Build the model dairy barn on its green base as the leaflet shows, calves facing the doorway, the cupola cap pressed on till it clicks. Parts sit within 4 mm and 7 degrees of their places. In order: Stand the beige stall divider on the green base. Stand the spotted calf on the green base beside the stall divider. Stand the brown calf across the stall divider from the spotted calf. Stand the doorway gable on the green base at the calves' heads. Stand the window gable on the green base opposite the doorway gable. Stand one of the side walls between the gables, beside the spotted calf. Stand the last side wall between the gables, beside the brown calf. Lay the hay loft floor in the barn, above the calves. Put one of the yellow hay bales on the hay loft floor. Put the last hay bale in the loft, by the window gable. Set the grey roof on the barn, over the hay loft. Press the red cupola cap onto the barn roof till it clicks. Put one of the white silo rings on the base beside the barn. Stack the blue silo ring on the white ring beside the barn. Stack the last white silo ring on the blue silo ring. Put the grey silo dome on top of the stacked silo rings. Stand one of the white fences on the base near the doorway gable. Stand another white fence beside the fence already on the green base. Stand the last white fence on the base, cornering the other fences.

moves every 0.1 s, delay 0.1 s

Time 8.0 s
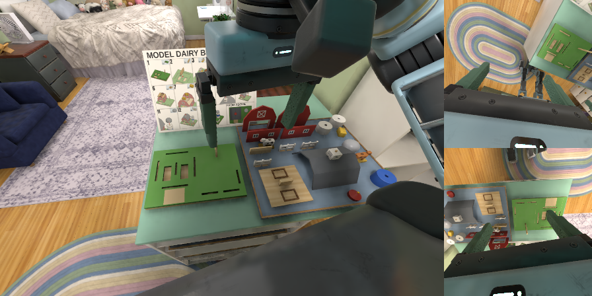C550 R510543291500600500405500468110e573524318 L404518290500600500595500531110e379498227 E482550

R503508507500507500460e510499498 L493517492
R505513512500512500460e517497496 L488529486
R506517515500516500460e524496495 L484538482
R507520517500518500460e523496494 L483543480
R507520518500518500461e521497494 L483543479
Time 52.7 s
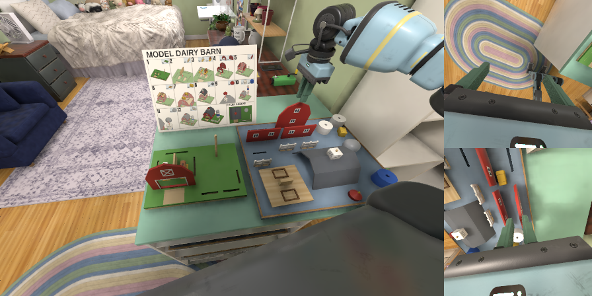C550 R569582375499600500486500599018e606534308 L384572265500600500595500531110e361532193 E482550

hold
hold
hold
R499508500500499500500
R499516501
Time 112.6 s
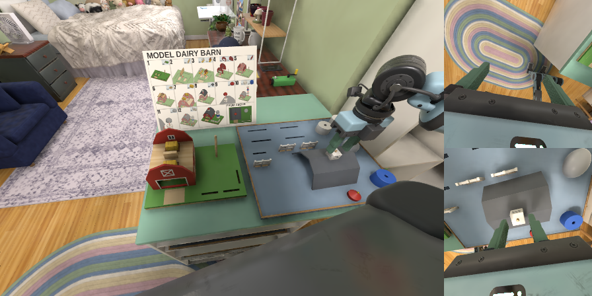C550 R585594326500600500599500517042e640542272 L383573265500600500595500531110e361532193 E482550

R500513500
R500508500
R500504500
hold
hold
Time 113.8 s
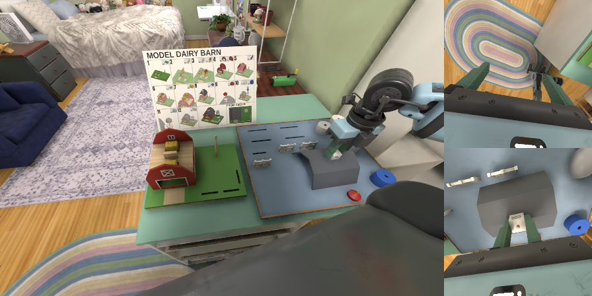C550 R584600326500600500599500517027e640543272 L383573265500600500595500531110e361532193 E482550

R499479500
R497470500500499500500
R492466500500497500500
R477468500500492500500
R461473499499487500500e484489530 Le501500500
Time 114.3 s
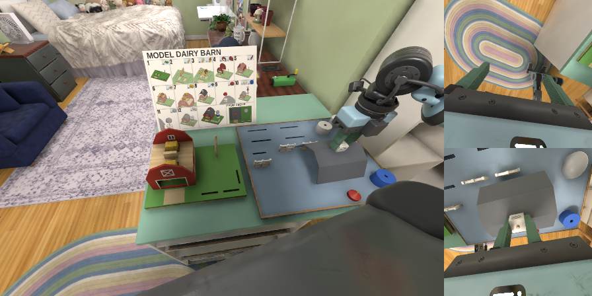C550 R583588326500600500598500519027e639541273 L383572265500600500595500531110e361532193 E482550

R452480499500484500500e478486535
R450485500500482500500
R449488499500481500500
R448489499500482500500
R448490499500482500500e466488533
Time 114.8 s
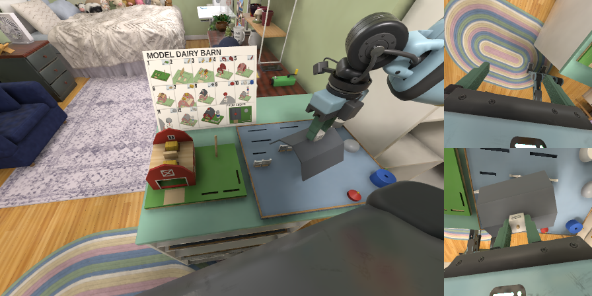C550 R558577325500600500588500548027e626535292 L383572265500600500595500531110e361532193 E482550

R448490499500482501500e461486531
R449489499500482501500e460487528
R449489499500482501500e457489526
R448490499500482500500e456488523
R448490499500482500500
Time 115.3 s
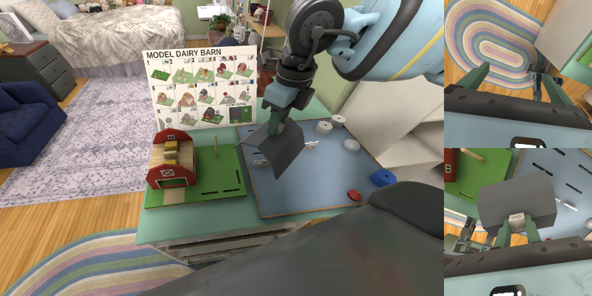C550 R530571324500600500566500575027e604528308 L383572265500600500595500531110e361532193 E482550

R449489499500482500500
R449489499500481501500
R449490499501481501500
R449490499501482501500
R449490498500482500500
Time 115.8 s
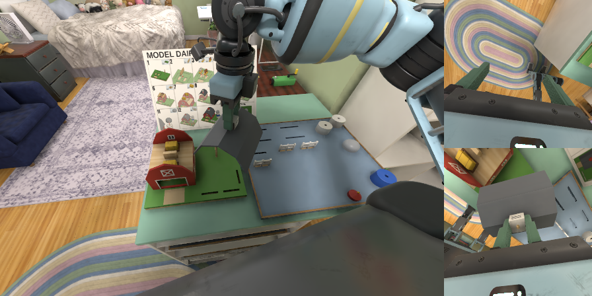C550 R504566323500600499539500592027e577523317 L383572265500600500595500531110e361532193 E482550

R449490498500482500500
R449492499500482501500e449493496
R450496499500482501500
R453505499501483501500
R458516499501485500500
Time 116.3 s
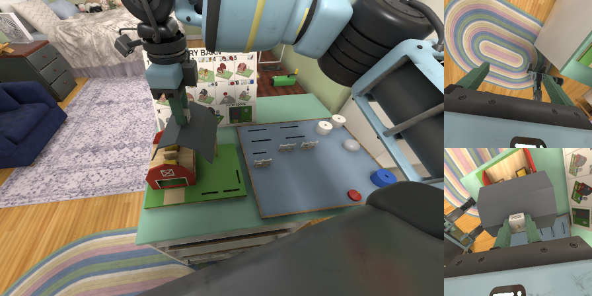C550 R473561322500600499502501600027e549520316 L383572265500600500595500531110e361532193 E482550

R472530500501490500500
R486538501500495501500
R496533502500499501500
R500521501
R501510500
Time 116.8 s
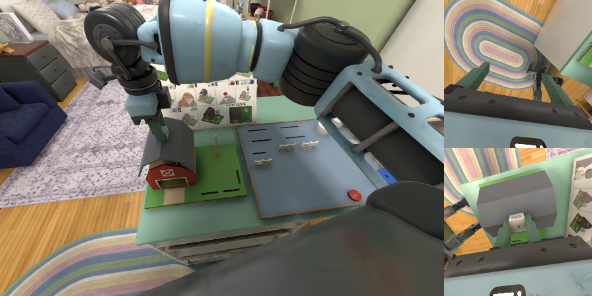C550 R460575322500600499485501599027e536528315 L384572265500600500595500531110e361532193 E482550

hold
hold
hold
R500501500
R500503501
R500505501
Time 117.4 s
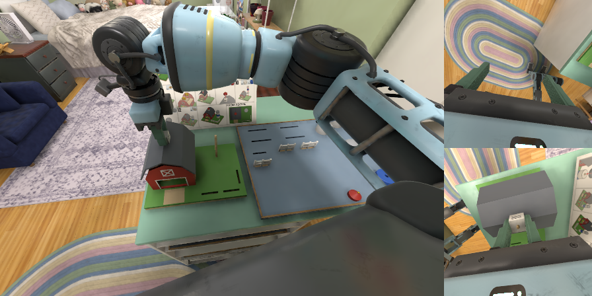C550 R460579322500600500486500599027e537530315 L383572265500600500595500531110e361532193 E482550

R500505500
R500505500
R500505500
R500505500
R500505500
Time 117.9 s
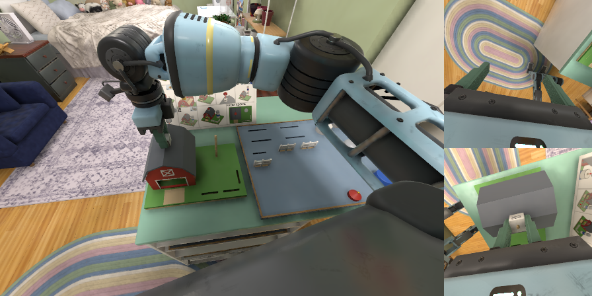C550 R460582322500600500486500599027e537531315 L383572265500600500595500531110e361532193 E482550

R500504500
hold
hold
R500501500500499499510
R500501500500499499507
R500501500500500500500
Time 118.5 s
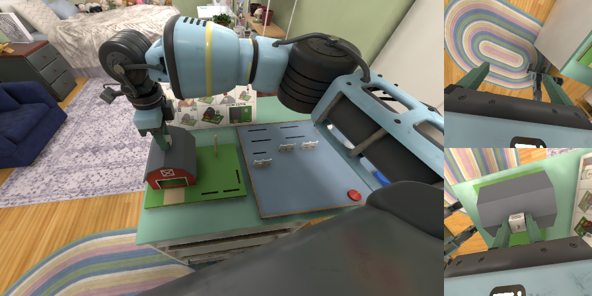C550 R460583322500600500485500599037e536532315 L383572265500600500595500531110e361532193 E482550

hold
hold
hold
hold
hold
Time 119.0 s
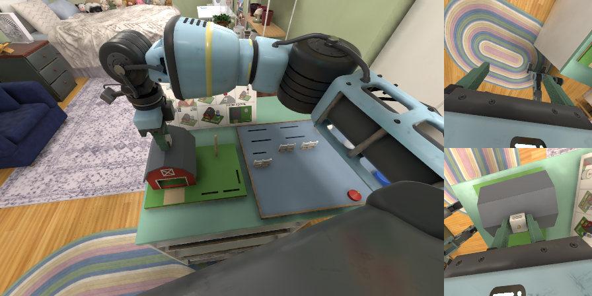C550 R460583322500600500485500599034e536532315 L383572265500600500595500531110e361532193 E482550

hold
R500491500
R501481500
R507477500500502500500
R516479499500505500512
R531488499500509500500
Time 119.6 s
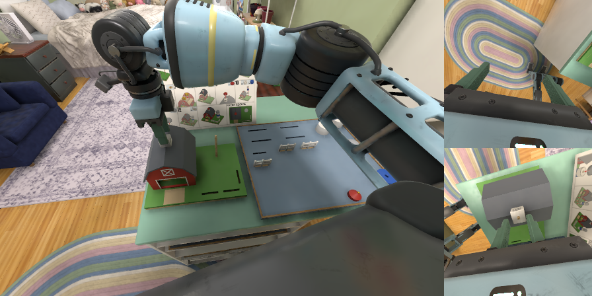C550 R461577322500600500487500599034e538529315 L383572265500600500595500531110e361532193 E482550

R545498498500513500500
R551506498499514500500e552501508
R551510497499514500500e552502505
R551513496500515500500
R551514495500515500500
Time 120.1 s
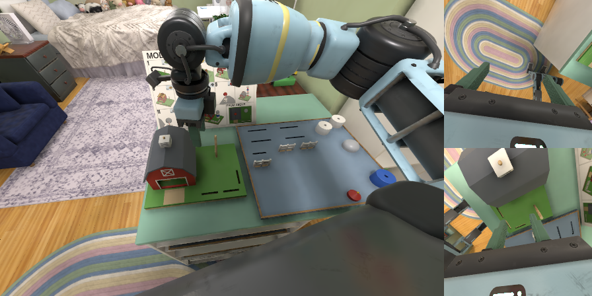C550 R484576321500600500509500600046e561528319 L383572265500600500595500531110e361532193 E482550

R551513495499515499500
R551512494499515499500
R551513493500514500500
R551513493500514500500
R551513493499515499500e549505480
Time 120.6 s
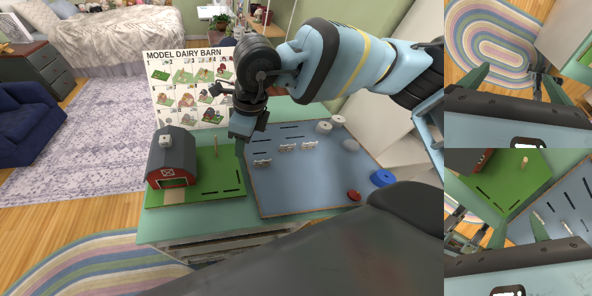C550 R515584318499600500539500592046e590533316 L383573265500600500595500531110e361532193 E482550

R550513492499515499500
R550512492500514500500
R551512491500514500500
R550513490500515500500
R549513489499515499500
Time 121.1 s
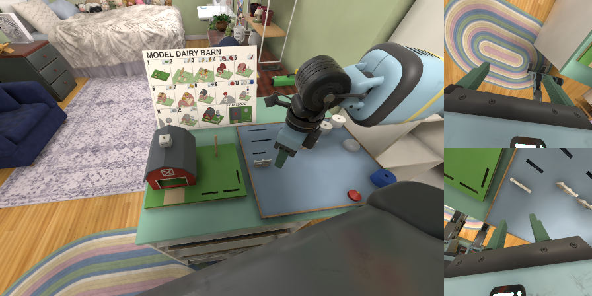C550 R543591313499600500563500577046e617537301 L383572265500600500595500531110e361532193 E482550

R550513489499514499500
R550512489500514500500
R550512488500514500500
R549513487500514499500
R549513487500515499500
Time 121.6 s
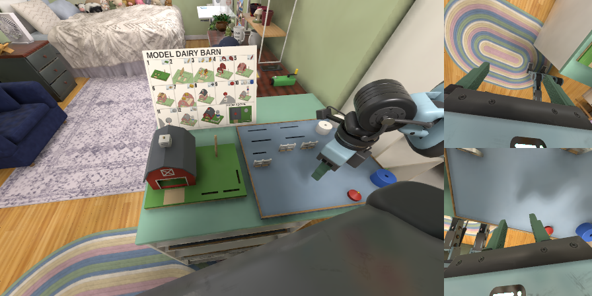C550 R568597308499600500581501559046e638542275 L383572265500600500595500531110e361532193 E482550

R549513486500515500500e518505443
R547514486500514500500e513504445
R542513487500512500500e507504453
R530511491500508500500
R517510495500505499500
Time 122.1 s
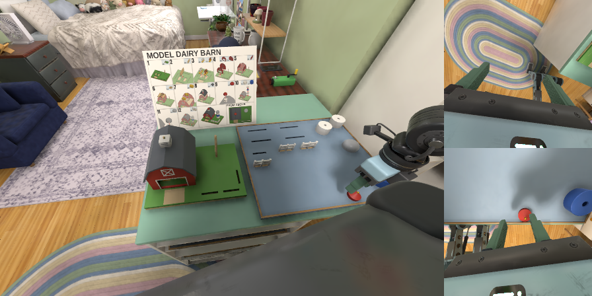C550 R595605301499600500594501534046e647545245 L383572265500600500595500531110e361532193 E482550

R507505498
hold
R500500500
hold
R500501500
R500506500
R499512500
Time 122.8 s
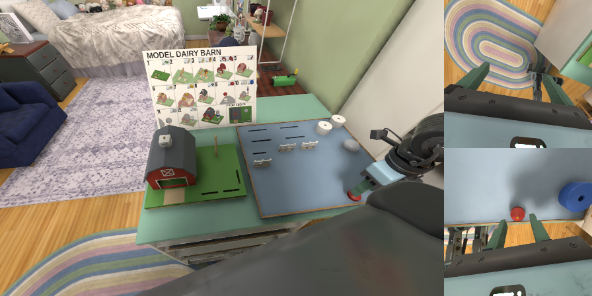C550 R598607300500600500595500532046e647544241 L383572265500600500595500531110e361532193 E482550

R499517500
R500519501
R500515500
R500508500
R500504500
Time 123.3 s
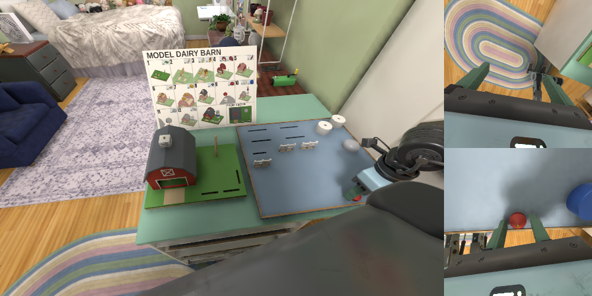C550 R598616300500600500595500532046e647544243 L383572265500600500595500531110e361532193 E482550

R500501500
hold
R500500500501500500476
hold
hold
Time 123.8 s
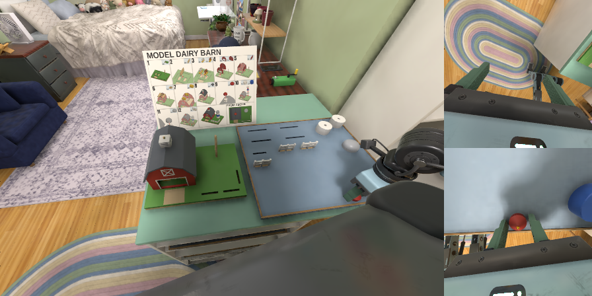C550 R598617300500600501595500532035e647544243 L383572265500600500595500531110e361532193 E482550

hold
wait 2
R499493501
R495485502e500504501
R481482506
R465481511
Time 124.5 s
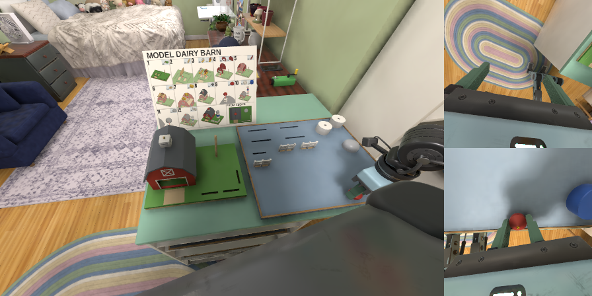C550 R597613300500600501595500532033e647544243 L383572265500600500595500531110e361532193 E482550

R455482514
R451483515
R449484514
R449485514
R449485513
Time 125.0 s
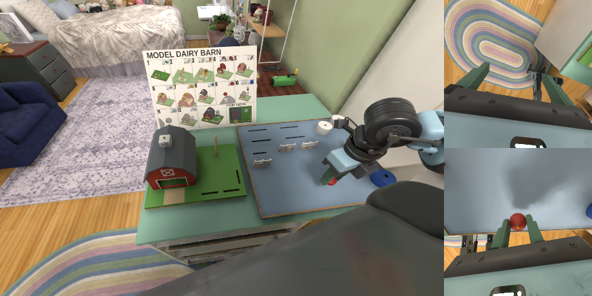C550 R573604307500600501595500532033e641543269 L383572265500600500595500531110e361532193 E482550

R448485513e467491553
R448484512e461488550
R448484511e459488545
R448485510e457488540
R448485510
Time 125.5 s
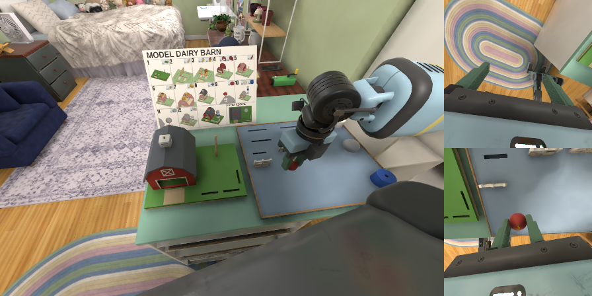C550 R545595313500600500595500532033e620538298 L383572265500600500595500531110e361532193 E482550

R448485509
R448485509
R448485508
R448485507e450487518
R448485506
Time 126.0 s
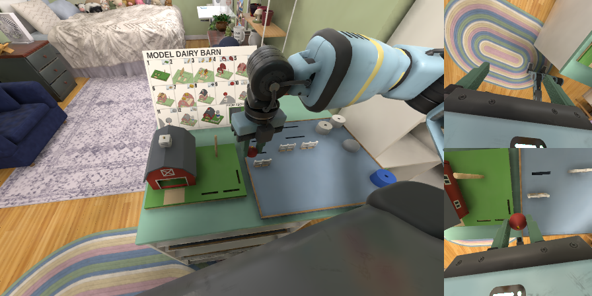C550 R516587318500600500595500532033e593533315 L383572265500600500595500531110e361532193 E482550

R448485506
R448485506
R448485505
R448485504
R448486504
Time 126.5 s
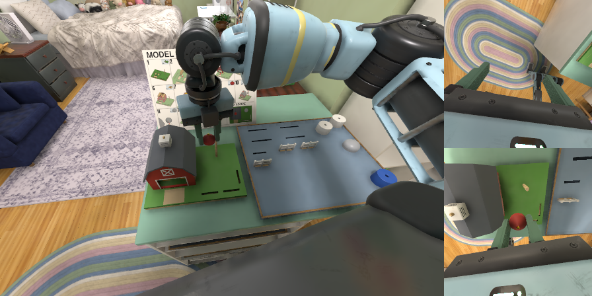C550 R487578321500600500595500532033e564527319 L383572265500600500595500531110e361532193 E482550

R450489503
R454492502
R466498502
R480504502
R492505501
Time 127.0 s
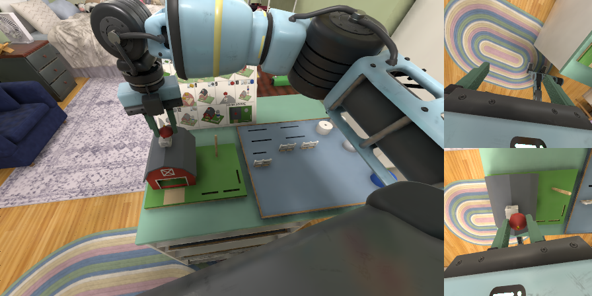C550 R462573322500600499595500532033e539525315 L384572265500600500595500531110e361532193 E482550

hold
hold
hold
hold
R501502501
R501504501
